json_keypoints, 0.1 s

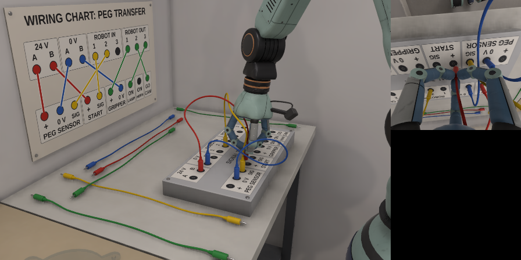R 302 -176 77, 9 5 -99, 64 77 10, 7, tips 0 -11 132, 10 5 132, -10 5 132. Base. Camera 139 612 436, 33 -87 -36, -94 -35 -1
{"arm": {"points": [291.2, -182.3, 196.3, 293.5, -186.6, 75.7, 310.5, -166.2, 78.2], "thumb": [0.0, -11.1, 132.3], "index": [10.3, 5.4, 132.2], "middle": [-10.1, 5.1, 132.2]}, "base": [0.0, 0.0, 0.000]}

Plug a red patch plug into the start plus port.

{"arm": {"points": [291.2, -182.4, 190.3, 295.6, -184.0, 70.0, 308.4, -168.7, 71.9], "thumb": [0.0, -7.5, 130.2], "index": [4.1, 2.4, 128.3], "middle": [-4.1, 2.4, 128.6]}}
